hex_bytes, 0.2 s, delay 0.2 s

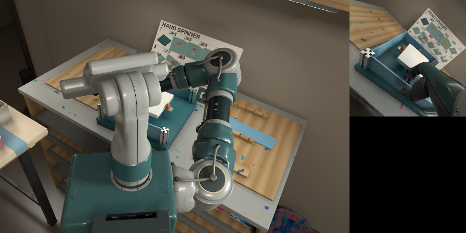R -94 759 782, 0 100 3, 35 -3 94, 16, tips 15 31 124, 24 62 125, 7 62 125, -10 41 62, -22 40 57. Base. Camera 1708, 6 68 73, 100 -9 0

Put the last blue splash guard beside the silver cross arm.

7FF80C7A4800800800D48800800800800800800800800800800801814809800811800800800
